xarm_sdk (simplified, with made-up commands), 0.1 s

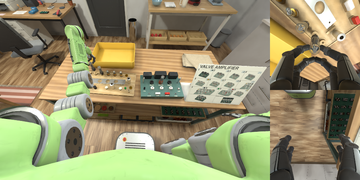R 217 -594 869, 0 0 -100, 100 3 0, 126, tips 18 -74 147, 18 74 147, -18 74 147, -18 -74 147. L 683 415 925, 13 12 -99, -67 74 0, 22, tips 18 18 146, 18 -20 146, -18 -5 141, -18 5 141. Base. Camera 101 2 1459, 51 2 -86, 4 -100 0
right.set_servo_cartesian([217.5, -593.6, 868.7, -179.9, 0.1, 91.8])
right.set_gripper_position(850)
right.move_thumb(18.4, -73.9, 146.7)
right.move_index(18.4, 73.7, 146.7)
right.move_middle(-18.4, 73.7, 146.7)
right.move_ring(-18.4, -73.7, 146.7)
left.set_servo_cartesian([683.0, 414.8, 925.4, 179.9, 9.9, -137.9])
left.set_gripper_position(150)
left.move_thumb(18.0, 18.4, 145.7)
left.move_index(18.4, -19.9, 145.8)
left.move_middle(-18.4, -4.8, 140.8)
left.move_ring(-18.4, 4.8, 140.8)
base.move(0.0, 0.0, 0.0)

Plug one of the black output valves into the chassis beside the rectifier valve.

right.set_servo_cartesian([217.4, -593.5, 868.8, -179.9, 0.1, 91.8])
right.move_index(18.4, 73.6, 146.7)
right.move_middle(-18.4, 73.6, 146.7)
right.move_ring(-18.4, -73.6, 146.7)
left.set_servo_cartesian([682.4, 413.6, 935.5, 179.9, 9.8, -137.9])
left.set_gripper_position(53)
left.move_thumb(18.0, -14.0, 128.8)
left.move_index(18.4, 25.1, 117.9)
left.move_middle(-18.4, 22.9, 122.4)
left.move_ring(-18.4, -22.9, 122.4)
base.move(0.0, -0.1, 0.0)
